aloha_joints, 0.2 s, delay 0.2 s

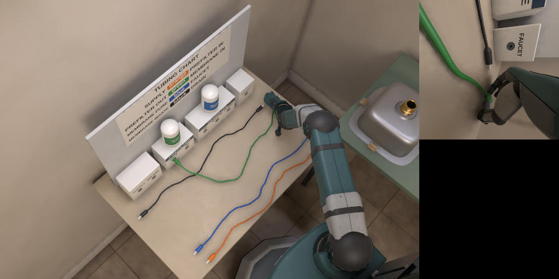R joints 31 79 77 -31 -55, 650 -375 782, 15 -66 -73, 98 17 5, 10, tips 17 25 106, 18 58 108, 7 44 74. Torso joints 733. Camera 147 403 2287, 32 -26 -91, -62 -79 1
[0.540, 1.373, 1.336, -0.549, -0.955, 0.11, 0.017, 0.025, 0.106, 0.018, 0.058, 0.108, 0.007, 0.044, 0.074, 0.733]

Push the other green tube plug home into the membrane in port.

[0.540, 1.374, 1.337, -0.550, -0.955, 0.07, 0.017, 0.027, 0.106, 0.019, 0.051, 0.107, 0.006, 0.044, 0.074, 0.733]
